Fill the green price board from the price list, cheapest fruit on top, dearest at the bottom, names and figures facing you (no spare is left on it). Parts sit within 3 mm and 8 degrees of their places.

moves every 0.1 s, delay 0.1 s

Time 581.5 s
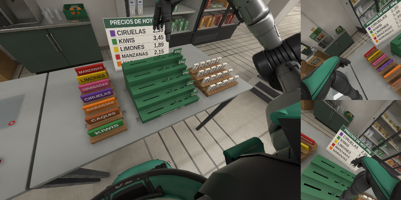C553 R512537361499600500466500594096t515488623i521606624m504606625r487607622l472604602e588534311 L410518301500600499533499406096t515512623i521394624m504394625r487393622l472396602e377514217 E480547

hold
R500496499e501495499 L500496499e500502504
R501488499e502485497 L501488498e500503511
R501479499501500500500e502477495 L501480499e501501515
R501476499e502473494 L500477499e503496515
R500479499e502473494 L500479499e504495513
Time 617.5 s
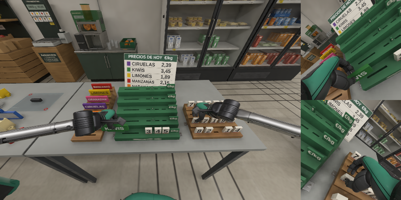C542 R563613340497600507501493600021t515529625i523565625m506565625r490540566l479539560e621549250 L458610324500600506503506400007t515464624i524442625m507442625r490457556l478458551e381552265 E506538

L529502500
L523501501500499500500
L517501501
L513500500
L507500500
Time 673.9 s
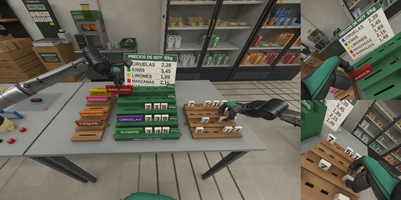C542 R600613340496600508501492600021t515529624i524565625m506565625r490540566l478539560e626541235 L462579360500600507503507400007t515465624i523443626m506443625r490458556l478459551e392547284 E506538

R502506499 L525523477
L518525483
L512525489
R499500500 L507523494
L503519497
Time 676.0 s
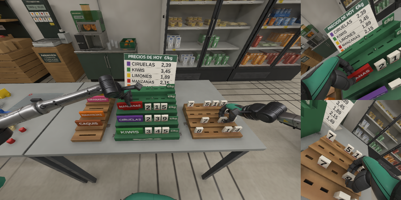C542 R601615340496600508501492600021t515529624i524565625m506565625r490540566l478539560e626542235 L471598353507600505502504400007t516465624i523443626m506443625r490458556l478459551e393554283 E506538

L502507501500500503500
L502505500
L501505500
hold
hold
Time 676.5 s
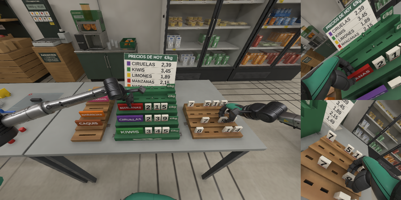C542 R601614340496600508501492600021t515529624i524565625m506565625r490540566l478539560e626542235 L471601353503600504502504400007t515465624i524444625m506443625r490457556l478459551e395555284 E506538

L500503500
hold
hold
R502501503t500504500i500496500m500496500 L500502500t501490497i498505498m500504499
R504501505499499500500t500505500i500495500m500495500 L500501500t500498500i500501500m500501500
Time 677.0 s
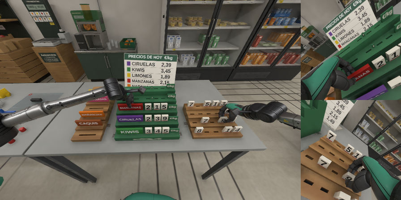C542 R602615340497600508501492600017t515531624i524563625m506563625r490540566l478539560e626542235 L471601352503600504502504400008t515466624i524443625m506443625r490457556l478459551e395555284 E506538

R503501504i500495500m500495500 L500500501t500501500i500499500m500499500
R501501502t500504500i500495500m500495500 L500497500t500501500i500499500m500498500
Rt500504500i500495500m500495500 L500492500t500501500i500498500m500498500
Rt500499500i500494500m500495500 L500486500t500502500i500497500m500497500
R500500499t501504499i500498499m500499499 L498478500t500505500i500493500m500495500r500501502l500501502
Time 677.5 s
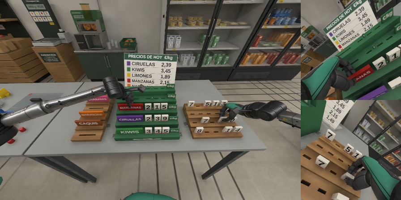C542 R602615341496600507501493600009t515533625i524557626m506557626r490540566l478539560e626542236 L471598352503600504502504400013t515468625i524441626m506440625r490457556l478459551e395554284 E506538

Rt501511497i499497498m500497498r500500498l501500498 L494473503t500504500m500495500r501503504l501503503
Rt502518494i498495497m500495497r500500497 L482475512t500502500r500502506l501502505
Ri498493497m500494497r500500497l501500497 L469481521500500501500r500501503
R499498500i498492497m500492496r500500497 L462488526r500500502
R499495500i499491497r500500497l501500497 L459494527m501499500r500500502l500500502e489490490
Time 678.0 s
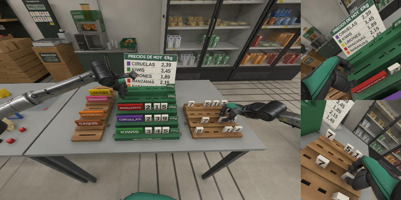C542 R602615341496600507501493600007t515535624i523557625m507558625r490540563l479539557e626542236 L459586360502600504502504400022t515472625i524435626m506435625r490460562l479461556e391549281 E506538

R496489501r500500497 L458497527501500500500
R492484503m499493497r500500497l500500498 L458499527r500500502l500500502
R484480505r500501497l500500498 L458503527501499501500r500500502
R476477508 L458504528r500500502l500500501
R467474511r500501498l500501498 L458506528
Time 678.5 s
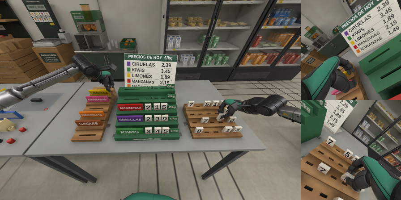C542 R595606343496600507500493600007t515535624i524557625m506558625r490541558l479539553e626541238 L436587376502600505502505400022t515472625i524435626m507435625r490460565l478461559e388547278 E506538

R460473512e495497520 L459508527501500501500
R457474513e493495525 L461510526
R456476513r500501499l500501499 L464512524
R455477514 L469515521
R455478514 L475517517
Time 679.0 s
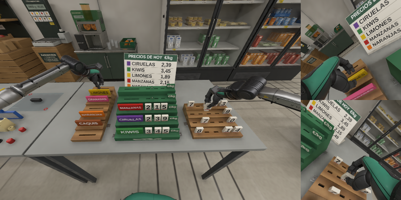C542 R570591350496600507500493600007t515535624i524557625m506558625r490542557l478541551e621539251 L415594390501600505502505400022t515472625i524435626m507435625r490460566l478461559e391549281 E506538

R455479513r499501499l500501499 L485520510501499501500e505503504
R454480513 L493521505
R453481514 L498516502
R453482514 L500513500
R453482514 L501506500
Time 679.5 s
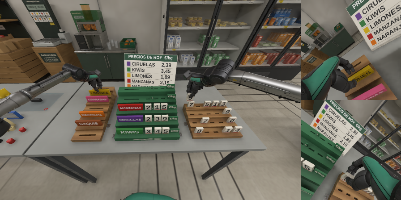C542 R547582357496600506500494600007t515535624i524557625m506558625r490542556l478542550e610537269 L412603393500600506503506400022t515472625i524435626m507435625r490460566l478461559e393551283 E506538

R453485513 L500502499
R454487513
R455491513
R460498511
R467505509
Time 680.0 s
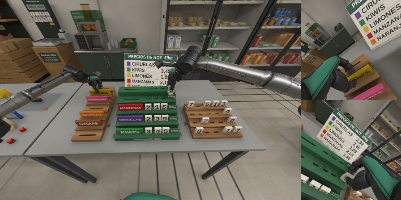C542 R523577364496600506500494600007t515535624i524557625m506558625r490542556l478542550e592535284 L412603392500600506503506400022t515472625i524435626m507435625r490460566l478461559e393551283 E506538

R481514505501500500500
R493521501
R499520499
R500514499
R500507499
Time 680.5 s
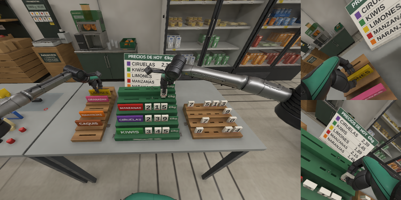C542 R517586366496600506500494600007t515535624i524557625m506558625r490542556l478542550e588539287 L412603392500600506503506400022t515472625i524435626m507435625r490460566l478461559e393551283 E506538

hold
hold
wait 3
R501499502
R501500504499501501500
R500501503
